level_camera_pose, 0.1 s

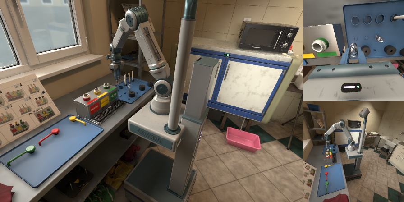R -239 508 1151, 0 100 0, 46 0 89, 23. Base. Camera 1483, 2 52 85, 100 -5 0
R440627538500600500546500589023 B500500500

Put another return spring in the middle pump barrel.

R435618529500600500546500589000
